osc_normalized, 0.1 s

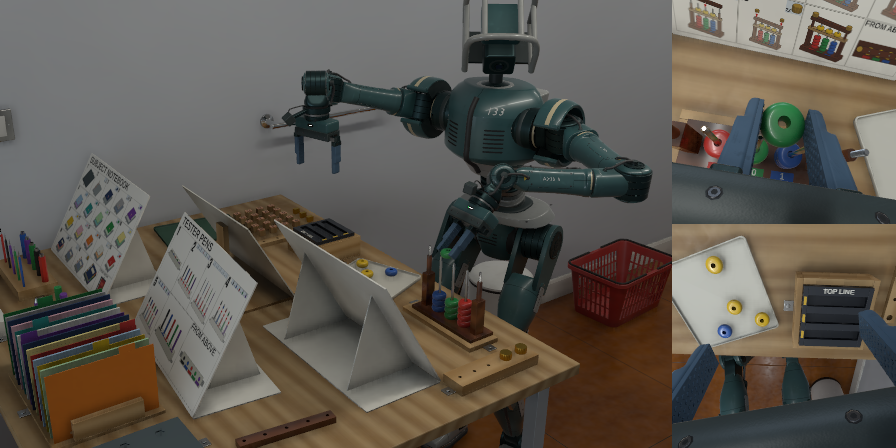R 544 -201 306, -1 0 -100, 0 -100 0, 110. L 562 216 191, 68 -21 -70, -29 -96 0, 32. Base. Camera 2068 1184 994, -70 -61 -38, -65 76 -1

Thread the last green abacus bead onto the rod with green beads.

[0.000, 0.000, 0.000, 0.000, 0.000, 0.000, -1.00, -0.001, 0.012, 0.004, 0.000, 0.000, 0.000, 0.57, 0.000, 0.000, 0.000]
